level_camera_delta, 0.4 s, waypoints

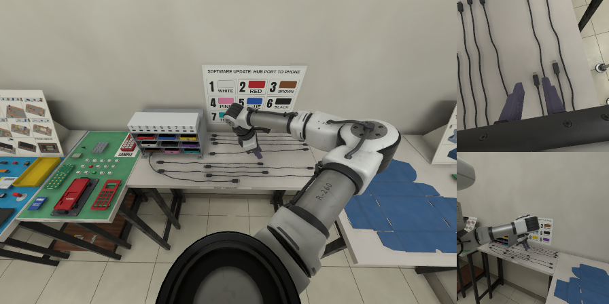R 132 541 471, 49 87 0, -2 1 -100, 30. Base. Head 0 49. Camera 621, 0 75 66, 100 0 0

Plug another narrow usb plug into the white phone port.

R512514500500500500500 B500500500 E499500
